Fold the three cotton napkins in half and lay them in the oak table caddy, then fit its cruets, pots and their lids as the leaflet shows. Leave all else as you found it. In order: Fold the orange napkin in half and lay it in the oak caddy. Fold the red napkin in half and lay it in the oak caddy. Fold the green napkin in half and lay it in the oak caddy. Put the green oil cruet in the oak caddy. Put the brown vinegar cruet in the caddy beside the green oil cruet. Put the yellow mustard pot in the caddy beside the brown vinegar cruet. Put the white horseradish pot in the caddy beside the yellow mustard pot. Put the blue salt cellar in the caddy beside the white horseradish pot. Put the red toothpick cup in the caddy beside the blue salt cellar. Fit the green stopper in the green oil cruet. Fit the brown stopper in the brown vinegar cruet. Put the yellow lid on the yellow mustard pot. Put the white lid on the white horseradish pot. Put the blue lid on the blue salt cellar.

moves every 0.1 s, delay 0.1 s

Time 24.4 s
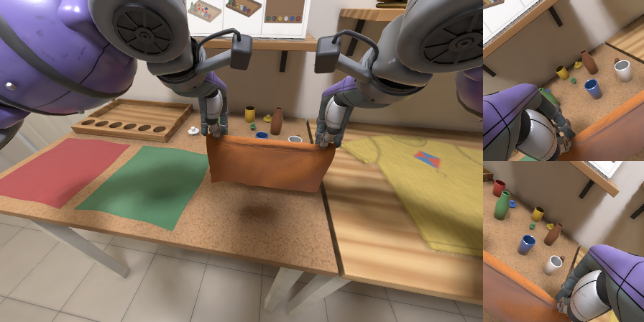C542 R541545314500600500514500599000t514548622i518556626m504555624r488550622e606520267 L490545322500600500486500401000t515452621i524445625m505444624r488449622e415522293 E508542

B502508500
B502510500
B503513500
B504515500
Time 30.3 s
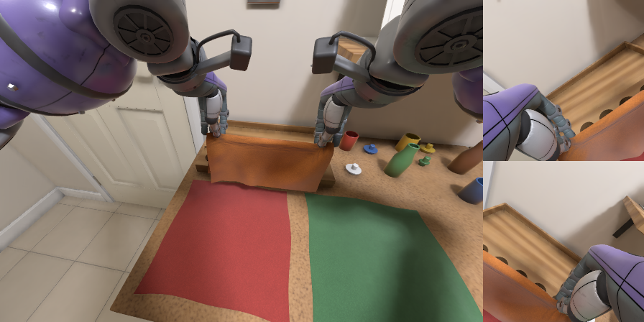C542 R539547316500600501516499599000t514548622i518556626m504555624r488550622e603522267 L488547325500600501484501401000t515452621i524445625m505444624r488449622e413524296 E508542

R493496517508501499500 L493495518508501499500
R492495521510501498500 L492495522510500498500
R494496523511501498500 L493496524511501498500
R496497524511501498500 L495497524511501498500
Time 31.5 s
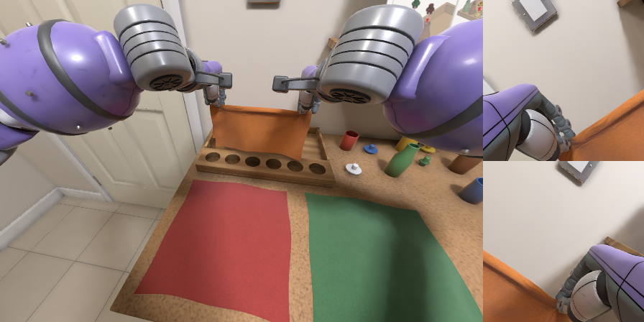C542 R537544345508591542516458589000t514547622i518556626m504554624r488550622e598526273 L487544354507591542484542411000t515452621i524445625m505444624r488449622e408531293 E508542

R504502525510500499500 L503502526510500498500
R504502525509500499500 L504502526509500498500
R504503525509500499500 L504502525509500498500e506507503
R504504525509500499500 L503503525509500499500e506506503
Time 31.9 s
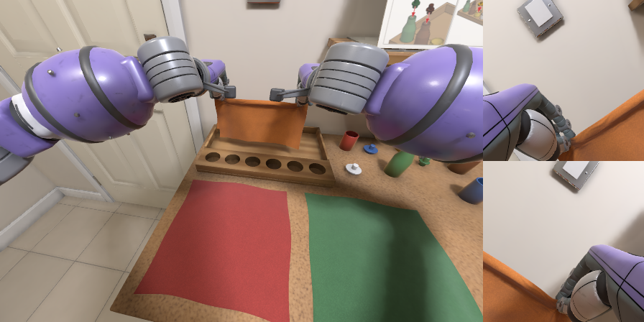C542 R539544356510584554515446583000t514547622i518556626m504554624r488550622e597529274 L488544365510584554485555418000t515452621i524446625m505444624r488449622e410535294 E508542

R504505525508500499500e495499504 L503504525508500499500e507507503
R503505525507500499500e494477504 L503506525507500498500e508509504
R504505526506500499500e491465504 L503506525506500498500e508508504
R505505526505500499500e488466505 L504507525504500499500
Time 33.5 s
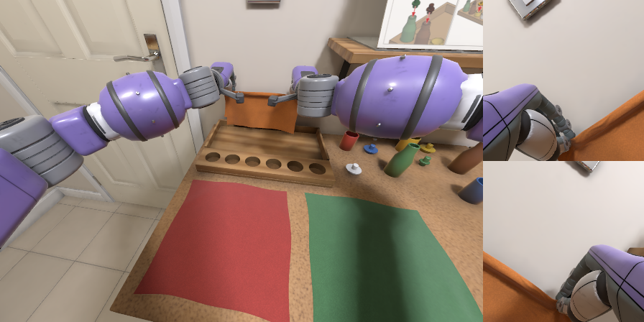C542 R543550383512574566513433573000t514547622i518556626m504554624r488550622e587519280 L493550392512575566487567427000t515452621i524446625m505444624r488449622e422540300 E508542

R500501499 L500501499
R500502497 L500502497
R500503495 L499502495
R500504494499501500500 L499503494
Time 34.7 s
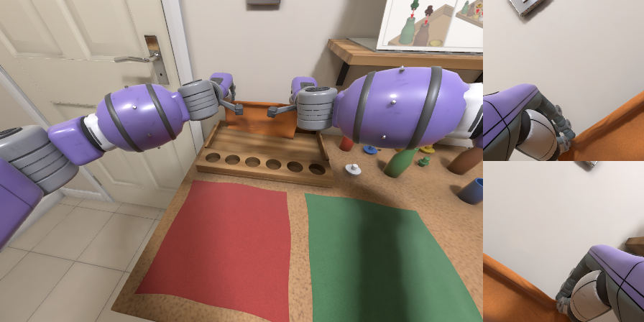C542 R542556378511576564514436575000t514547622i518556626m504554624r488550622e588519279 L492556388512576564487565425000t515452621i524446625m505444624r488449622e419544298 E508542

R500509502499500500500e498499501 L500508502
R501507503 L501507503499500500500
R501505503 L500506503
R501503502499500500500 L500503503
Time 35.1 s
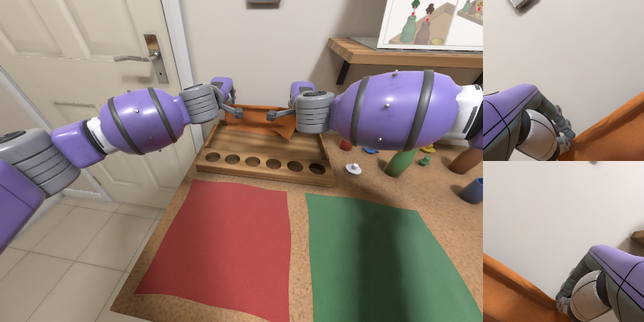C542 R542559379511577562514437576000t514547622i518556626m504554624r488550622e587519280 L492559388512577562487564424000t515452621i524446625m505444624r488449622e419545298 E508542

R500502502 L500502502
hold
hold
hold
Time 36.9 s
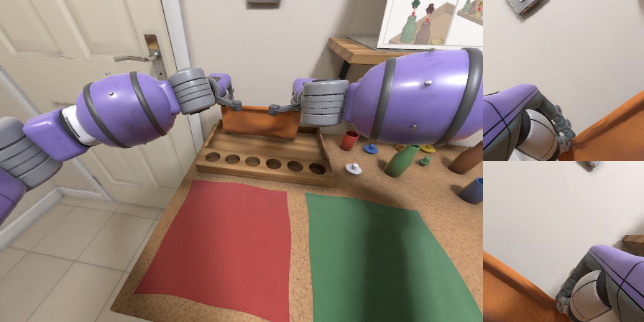C542 R541555368510583555514444582000t514547622i518556626m504554624r488550622e591514276 L491555378509584554485555418000t515452621i524446625m505444624r488449622e415540297 E508542

R499503488496500500500 L497503488496500501500
R499504490497500500500 L498504490497500500500
R499504492 L498504493498500500500
R500503495499501500500 L499503495
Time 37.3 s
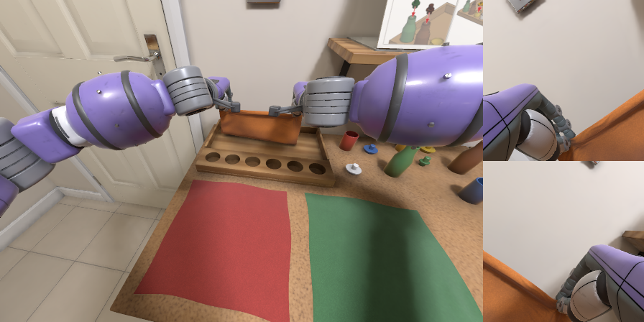C542 R540557363509586550515449585000t514547622i518556626m504554624r488550622e593513275 L490557372509586550484551415000t515452621i524446625m505444624r488449622e414539296 E508542

R500503497499501500500 L499502497499500500500
R500502499499500500500
hold
hold
hold
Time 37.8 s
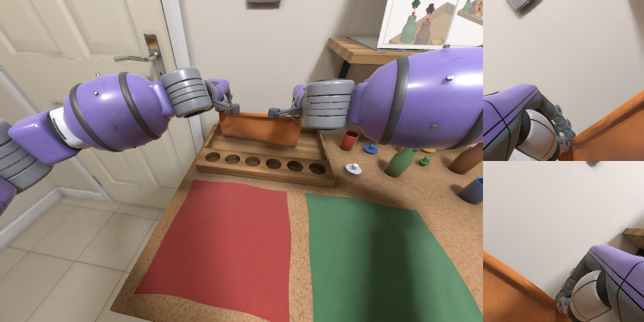C542 R540558362509586549515450585000t514547622i518556626m504554624r488550622e593513274 L490557371509587549484550415000t515452621i524446625m505444624r488449622e413540295 E508542

R501500501 L500500501
R501500503 L500500503
R501500505501500500500 L500501505501500500500
R501500507502500500500 L501501507502499500500
R502501509502500499500 L501501509503499500500
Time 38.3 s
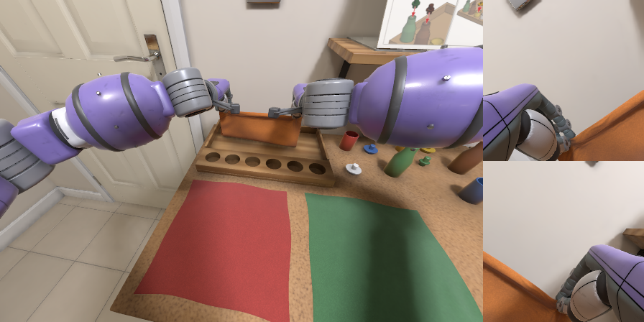C542 R540557364509586550515449585000t514547622i518556626m504554624r488550622e593513275 L490558373509586550484550415000t515452621i524446625m505444624r488449622e413540296 E508542

R502502511502500499500 L501502511503500499500
R502502513502500500500 L501502513503500499500e504500502
R502501513503500500500 L501501513503500500500
R503501513503500499500 L502501513503500500500
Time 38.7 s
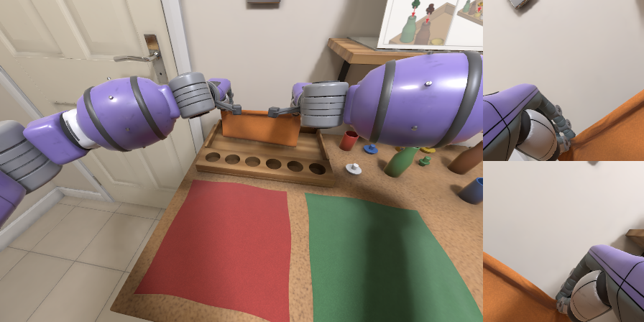C542 R541558368509584553515446583000t514547622i518556626m504554624r488550622e591514276 L490558377509584553485554417000t515452621i524446625m505444624r488449622e415541296 E508542

R502502513503500499500 L501503512503500500500
R502502513 L501502513503500499500
R502501512502500500500 L501501513
R502501510503500500500 L501501511502500500500
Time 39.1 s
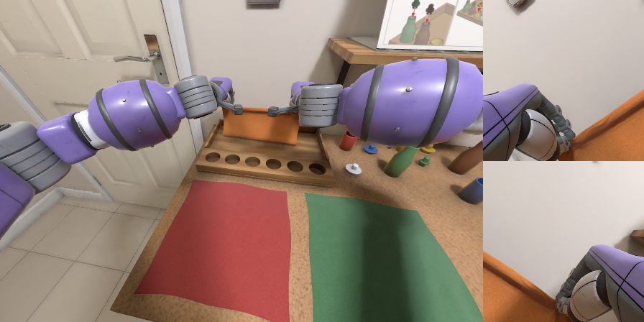C542 R542558374510583555514444581000t514547622i518556626m504554624r488550622e590516278 L491559383510582556486557419000t515452621i524446625m505444624r488449622e417542297 E508542

R502501509 L501501509502500500500
R501501506 L500501506
R500501504501500499500 L500501503
hold
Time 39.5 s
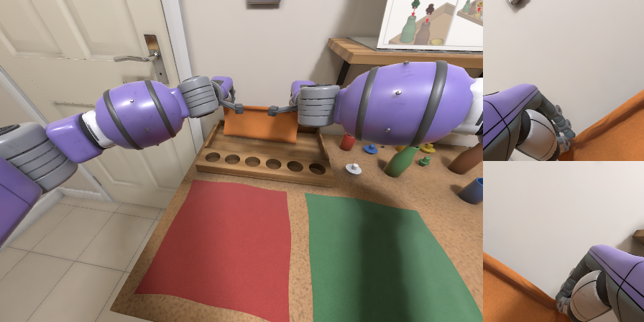C542 R542559377510581557514442580000t514547622i518556626m504554624r488550622e588518279 L492559386510581557486558420000t515452621i524446625m505444624r488449622e419542298 E508542

L500500501
hold
hold
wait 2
R501500501 L500501501501500500500
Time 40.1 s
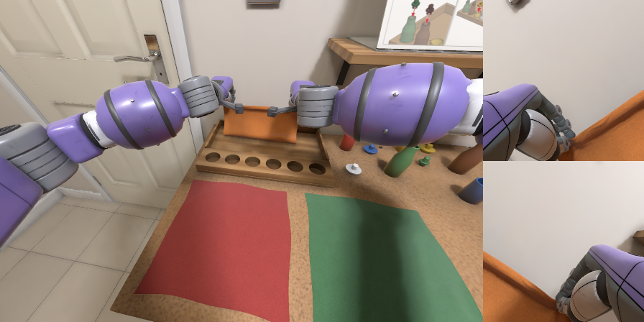C542 R542559377511581558514441580000t514547622i518556626m504554624r488550622e588518279 L492559386510581557486558420000t515452621i524446625m505444624r488449622e419542298 E508542

R501500502 L500501503
R501501504501500500500 L500501505
R501501507 L500501507501500500500
R502501509502501500500 L501501509502500499500
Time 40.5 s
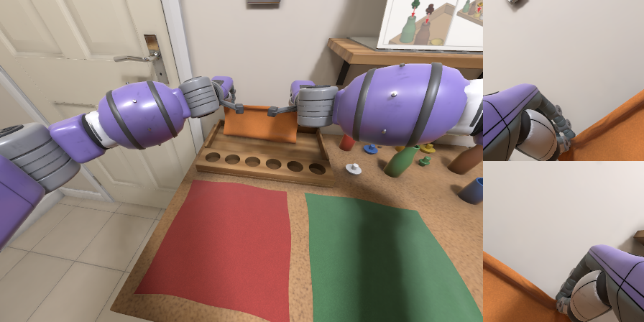C542 R542559378510581558514441579000t514547622i518556626m504554624r488550622e588518279 L492559388510581558486559421000t515452621i524446625m505444624r488449622e420543299 E508542

R502501510 L501502510502500499500
R501502510502500500500 L501502510502500500500
R501501508 L500501508
R501501505 L500500506501500500500
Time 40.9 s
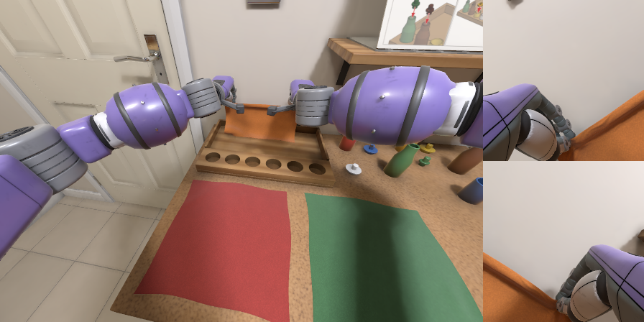C542 R543559382511579560514439578000t514547622i518556626m504554624r488550622e586520280 L493559391511579560486561422000t515452621i524446625m505444624r488449622e422544299 E508542

R501500503 L500500504
R501500502
hold
hold
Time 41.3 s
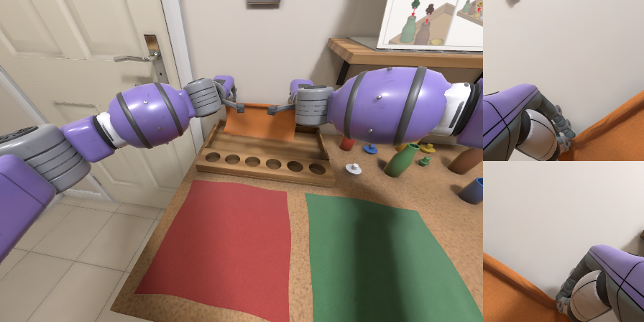C542 R543559383511579560514439578000t514547622i518556626m504554624r488550622e585520281 L493559393511579560486561422000t515452621i524446625m505444624r488449622e423544300 E508542

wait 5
R500500499 L499500499
R500501498 L499501498
R500501496 L499501495e496497499
R500502493e503497498 L499502493499500500500
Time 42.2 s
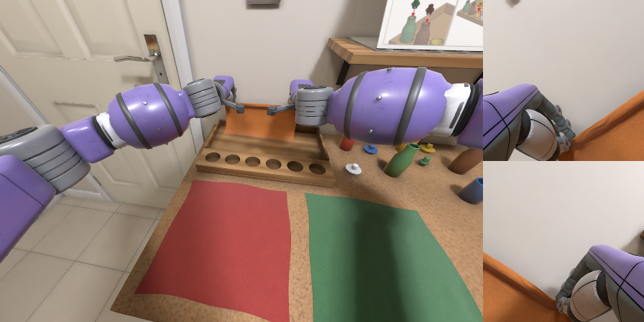C542 R543559383511579560514439578000t514547622i518556626m504554624r488550622e585520281 L493560392511579561486562422000t515452621i524446625m505444624r488449622e423544299 E508542

R499503490499500500500e503496498 L498502490498500500500
R498503488498500500500 L498503488497500501500
R498503487497500500500 L497503487
R499503486497500500500 L497503487498500500500
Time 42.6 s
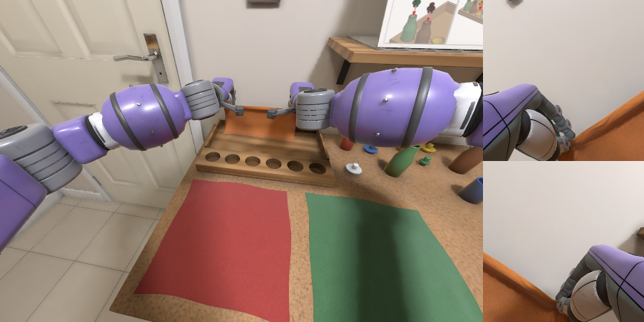C542 R542560379510580559514440579000t514547622i518556626m504554624r488550622e587519280 L492560388511580559486560421000t515452621i524446625m505444624r488449622e420543299 E508542

R499504487497500500500 L498505487497500500500
R499505488497500500500 L498505487497500501500
R499506488497501500500 L498506488497500501500
R499507487496501501500 L498506488496500500500
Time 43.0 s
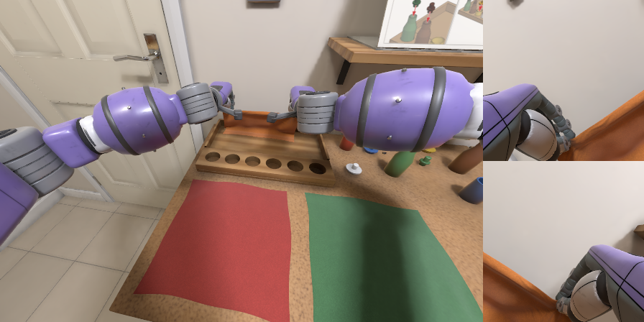C542 R542562373510582556514443581000t514547622i518556626m504554624r488550622e589518278 L491562382510582556485557419000t515452621i524446625m505444624r488449622e417544297 E508542

R499507488496500501500 L498506488496500500500
R499507489497500500500 L498507489497500501500
R499508490497500500500 L498509490497500501500e497498498
R499510490497500501500 L498510490497500501500
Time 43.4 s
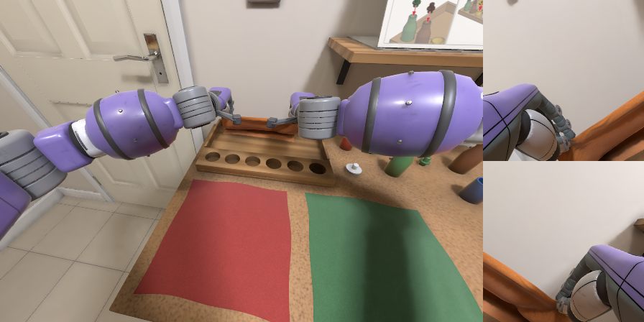C542 R541565368510585552515447583000t514547622i518556626m504554624r488550622e591518277 L490565377510585552485553417000t515452621i524446625m505444624r488449622e415544296 E508542

R499510490497500501500 L498509490497500501500
R499511490497500500500 L499510491497500500500
R499510491496500500500 L499510491496500500500
R499510491496500500500 L498510491496500501500
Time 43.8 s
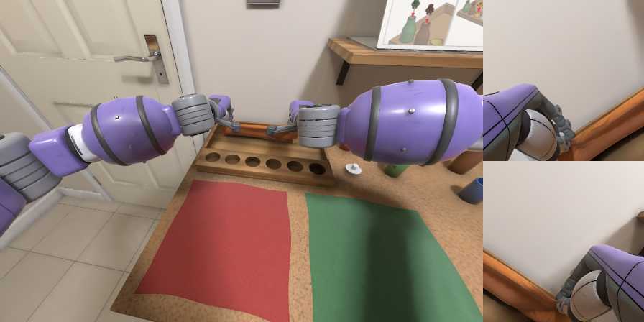C542 R540569364509587549516451586000t514547622i518556626m504554624r488550622e592519277 L490569373509587548484549414000t515452621i524446625m505444624r488449622e413545295 E508542

R500510492496500500500 L498510491497500501500
R500511492497500501500 L499511492497500501500
R499512492497500501500 L499512493496500501500
R499512492496500500500 L499511493496500501500
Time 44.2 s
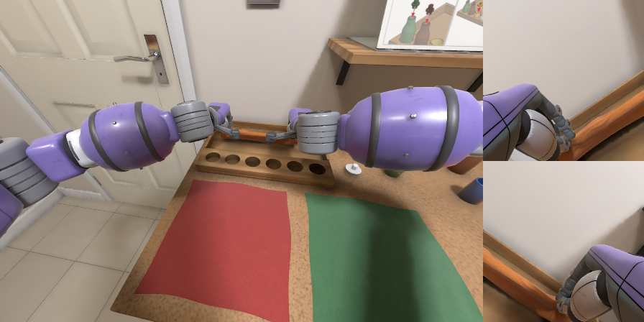C542 R540574360508589544516455588000t514547622i518556626m504554624r488550622e593520276 L489574369508589544484545412000t515452621i524445625m505444624r488449622e412546294 E508542

R499510493496500500500 L499510493497500500500
R500507495 L499508495498500500500
R500505497498500500500 L499505497498500500500
R500504498 L499503498
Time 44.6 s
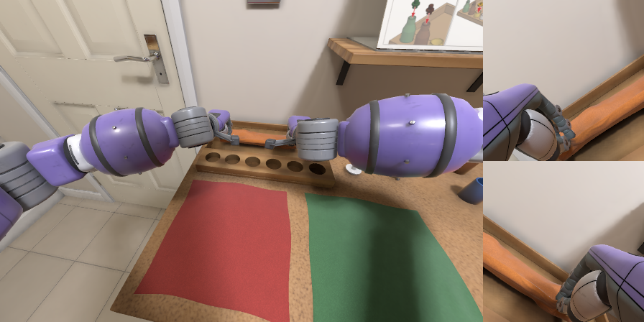C542 R539578357507591540516459590000t514547622i518556626m504554624r488550622e593521276 L489578366508591540484541410000t515452621i524445625m505444624r488449622e412547293 E508542

hold
hold
hold
R501498501 L500499501
R501496502501501500500 L500497502
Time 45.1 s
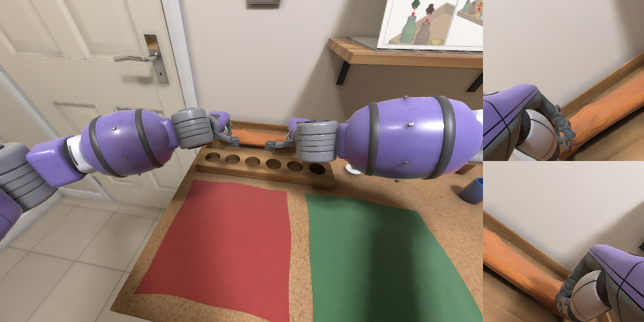C542 R539579356507592539516460590000t514547622i518556626m504554624r488550622e593522276 L489579366508592539484540410000t515452621i524445625m505444624r488449622e412547293 E508542

R501493504 L500493504502500500500
R501491506502500500500 L500490506503499500500
R501487508503500499500 L501487508503499500500e502493503
R502484509504500499500 L501484510504500500500
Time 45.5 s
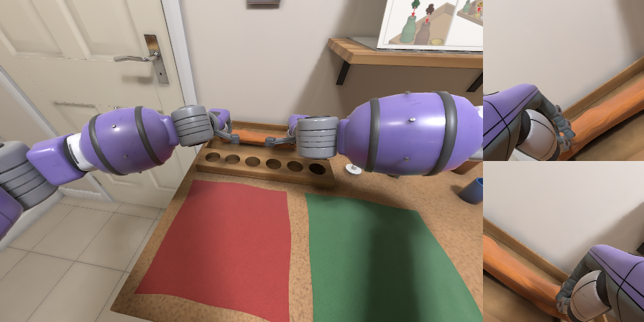C542 R539576358507591541517459590000t514547622i518556626m504554624r488550622e593521276 L489576367507591541484542410000t515452621i524445625m505444624r488449622e412547293 E508542

R502483510505500499500 L501483511505500499500
R502483511505500499500 L501483511505500499500
R502483512505500499500 L501483511505500499500
R502483512505500499500 L501483512505500499500
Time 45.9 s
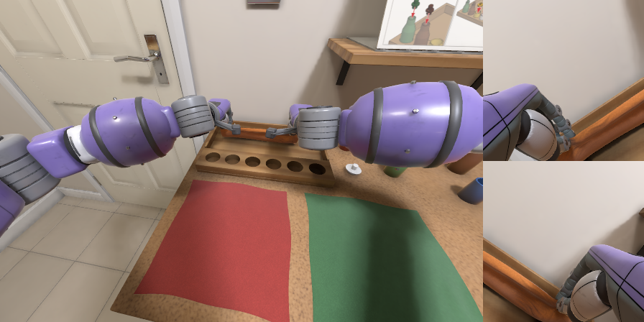C542 R540570362509588546516453587000t514547622i518556626m504554624r488550622e592519276 L490570371508588546485547413000t515452621i524445625m505444624r488449622e413545295 E508542

R502483512505500499500e497494501 L502483512505500499500
R502483511505500500500e498493500 L501483512506500500500
R502483512506500499500 L501483512506500499500
R502483512507500499500 L502483512506500499500
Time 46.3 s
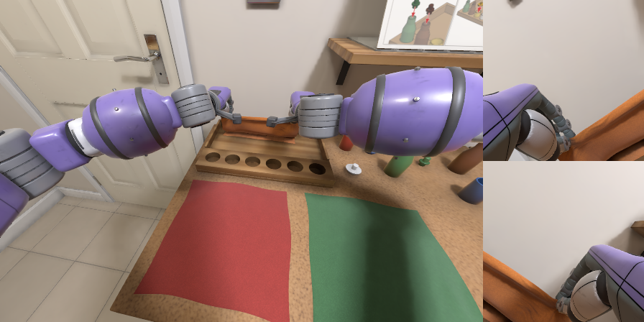C542 R541562367509585552515447583000t514547622i518556626m504554624r488550622e591517277 L490562377509585553485553417000t515452621i524445625m505444624r488449622e415543296 E508542

R502483513506500499500 L502483512506500499500
R502484513506500499500 L501483513506500499500e504495503
R502486513506500499500 L501486514506500499500e504495503
R502488514505500499500 L502488514505500499500
